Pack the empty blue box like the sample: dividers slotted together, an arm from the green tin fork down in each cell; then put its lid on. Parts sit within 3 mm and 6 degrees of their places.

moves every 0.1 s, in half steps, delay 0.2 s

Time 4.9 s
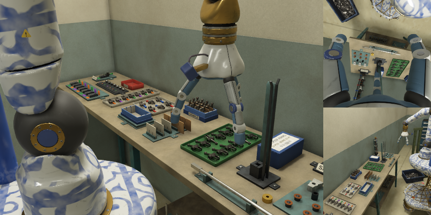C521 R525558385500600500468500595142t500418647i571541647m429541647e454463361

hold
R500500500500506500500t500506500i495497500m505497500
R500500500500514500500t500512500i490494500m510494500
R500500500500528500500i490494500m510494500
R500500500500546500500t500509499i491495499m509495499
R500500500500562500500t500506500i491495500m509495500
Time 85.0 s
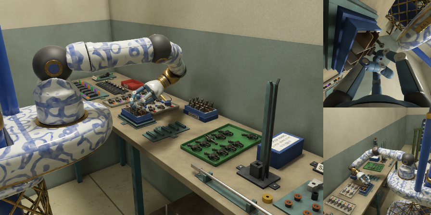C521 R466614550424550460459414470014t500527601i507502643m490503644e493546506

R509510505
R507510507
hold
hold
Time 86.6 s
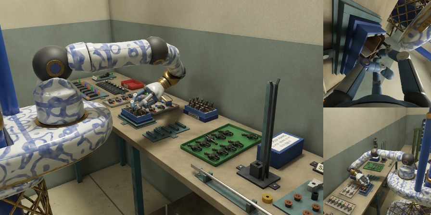C521 R468617551425551458457414473022t500527599i513505643m485506644e492549509

Ri500501501m501501501
Rt500500498i498500500m503500500
R501498501t500502502i499501502m502501502
R507486504504500493500t500502503
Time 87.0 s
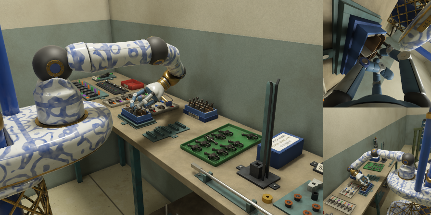C521 R468617551425551458457414473023t500526598i514507644m485507645e492549509

R513470506508500485500t500502504i500501502
R516456501512502475500m501500501
R515454489511506467500e513410453
R528466466502516459500t500500499e513406436
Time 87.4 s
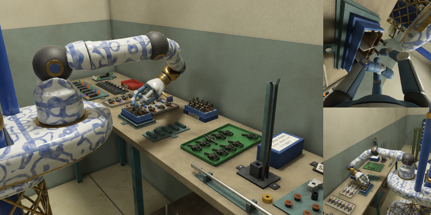C521 R470612552431560461448420469024t500528602i514508646m486508646e493540506

R543482444489524455500
R552494431482532454500
R556500427480536454500
R556502424480540454500
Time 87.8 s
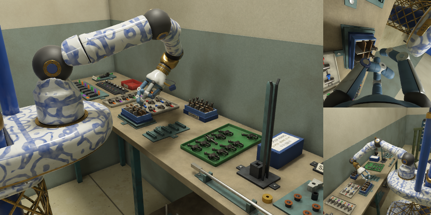C521 R479608543448579467421440483023t500528601i513508646m487508647e494521493

R557502425482540454500t500500501
R555502425487542455500
R553502427489542455500t500500501
R555504425492544455500
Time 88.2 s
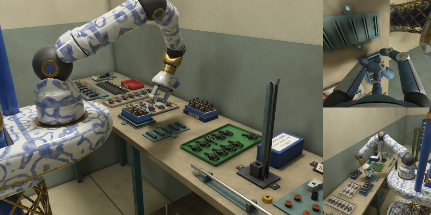C521 R491609527466589470406469515023t500528602i513508646m487508647e490505483

R555504425494544456500
R555504425498546458500
R556504427501546457500
R553504427502546459500e469462475
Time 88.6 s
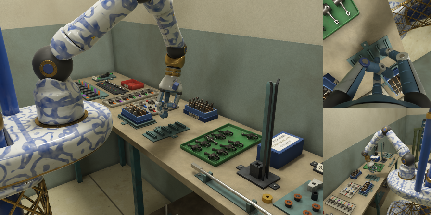C521 R504611511487596475412500547023t500528602i513508646m487508647e483494476

R551508430505544462500
R541522443506534470500
R531538458503522479500
R519540476502512489500
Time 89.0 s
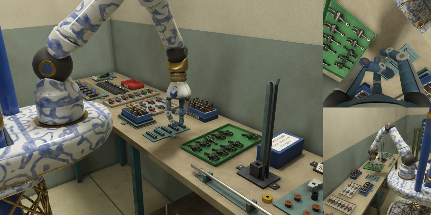C521 R515613497506598480433519572023t500528602i513508646m487508647e478488472

R508534488
R503520497
hold
R500500500
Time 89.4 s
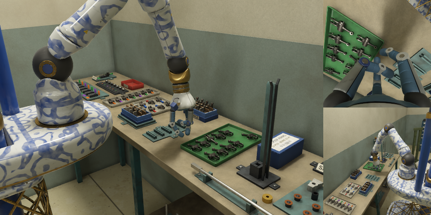C521 R518620493509598480438521576023t500528602i513508646m487508647e481491474

hold
hold
hold
R505510491
R512520481
